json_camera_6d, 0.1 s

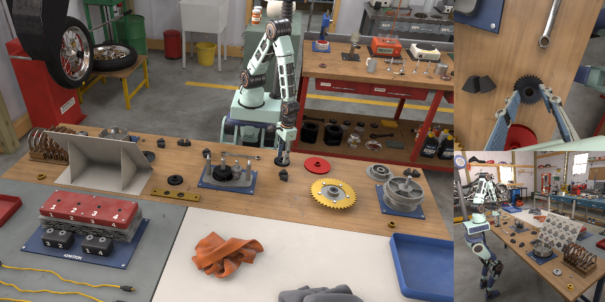R 285 26 1829, -3 81 58, -34 -56 76, 50. Base. Camera 1111, 3 -82 -58
{"arm": {"position": [0.285, 0.026, 1.829], "rotation": [-0.940, 0.172, -0.295, -0.339, -0.557, 0.758], "gripper": 0.050}, "base": [0.000, 0.000, 0.000]}

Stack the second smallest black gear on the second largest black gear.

{"arm": {"position": [0.285, 0.030, 1.831], "rotation": [-0.940, 0.173, -0.295, -0.341, -0.554, 0.759], "gripper": 0.050}, "base": [0.000, 0.000, 0.000]}
